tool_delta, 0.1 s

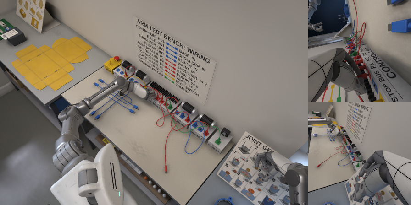R 417 934 374, -34 94 -3, -8 0 100, 10, tips 17 32 122, 18 69 123, 7 47 80, -11 43 71. L 1 1182 985, 73 46 50, -58 4 81, 0, tips 18 -40 122, 19 -61 123, 7 -49 67, -12 -47 60. Base. Camera 2058, 0 79 61, 100 0 0

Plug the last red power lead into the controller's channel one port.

R500500500t500500500i500500500m500500500r500500500 L501499500500500500501t504470483i506527481m500499499r500500499 B500500500
